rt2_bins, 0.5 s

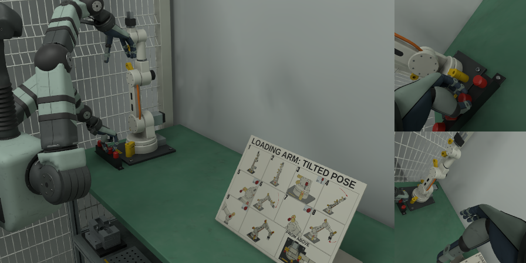R 469 13 1362, 0 0 -100, 100 0 0, 81, tips 13 -10 103, 18 89 104, 3 90 105, -11 90 102. L 600 259 920, -1 1 -100, -97 25 1, 15, tips 13 -25 104, 20 -51 105, 5 -55 105, -9 -34 53. Base. Camera -455 -1053 1657, 72 58 -37, 62 -78 -1

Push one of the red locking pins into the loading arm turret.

0 128 128 128 128 128 128 0 128 128 128 128 128 128 128 128 128 128 128 128 133 125 162 128 128 128 254 128 127 128 128 128 128 128 128 128 128 128 126 128 128 128
